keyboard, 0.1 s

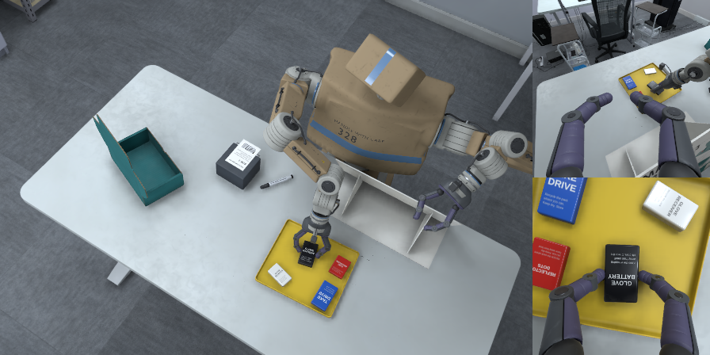R 226 1582 690, -12 93 -36, -95 0 31, 47, tips 0 -31 146, 0 32 146. L 506 1270 653, -67 57 -47, -57 0 82, 25, tips 0 21 146, 0 -20 146. Base. Camera 1602, 5 85 52, 100 -5 0

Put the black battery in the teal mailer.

R> r3 x17 thumb 0 1 0 index 0 -2 0
